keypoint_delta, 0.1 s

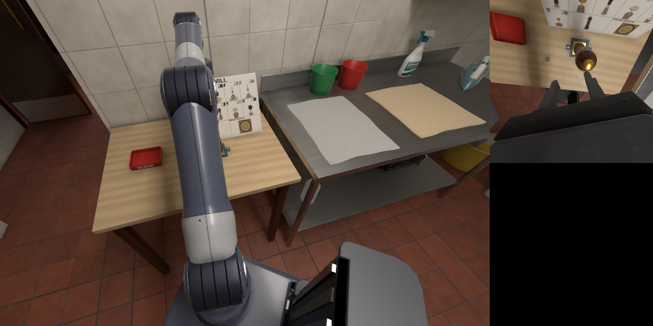R -166 415 694, 0 100 0, 76 0 65, 50. Camera 745, 0 75 66, 100 0 0

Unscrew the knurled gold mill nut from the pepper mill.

R519501529490500518510499487
